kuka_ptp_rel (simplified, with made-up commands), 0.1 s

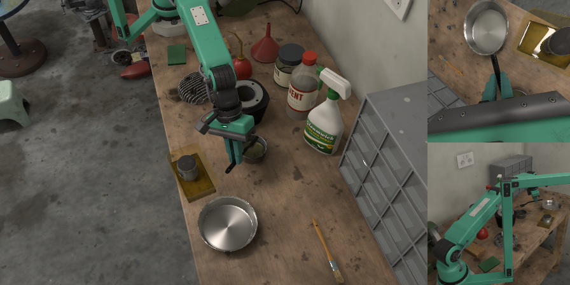R joints 42 66 30 60 50, 558 -502 1000, 30 -27 -92, -95 -1 -30, 10. Camera 834 -989 1841, -34 48 -81, 86 51 -5

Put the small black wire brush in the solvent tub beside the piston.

PTP_REL {A1 0.78, A2 -0.15, A3 0.07, A4 0.20, A5 -8.72}
GRIP(0.0)
